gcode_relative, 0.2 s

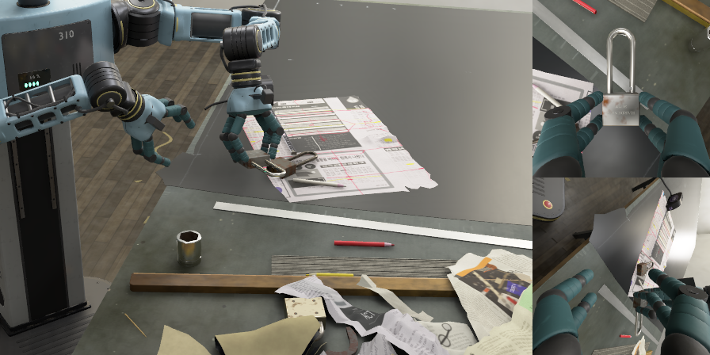R 425 112 140, -17 69 -71, -10 70 70, 72, tips 19 -44 131, 19 44 131, -19 44 131, -19 -44 131. L 508 252 103, 37 -12 -92, -13 -99 7, 43, tips 19 29 130, 19 -30 131, -19 -30 131, -19 30 131. Camera 1807 -663 889, -71 52 -47, 58 81 2

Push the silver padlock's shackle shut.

T1 G91 G1 X-8.0 Y17.8 Z-0.1 A7.5 B0.8 C1.5 S72.3
T2 G91 G1 X-32.0 Y13.4 Z1.6 A-0.1 B-1.9 C-12.9 S28.2
